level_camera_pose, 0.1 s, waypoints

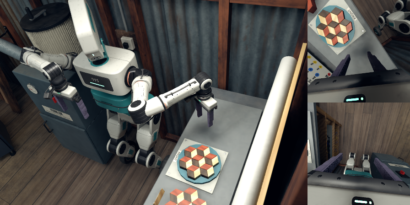R -535 898 864, 0 100 0, -88 0 47, 128. L 83 1047 856, 0 100 0, -52 0 85, 70. Base. Camera 2073, -12 71 69, 99 16 0
R366725466500600500412500547128 L521762464500600500448500585070 B500500500

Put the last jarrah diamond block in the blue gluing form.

done
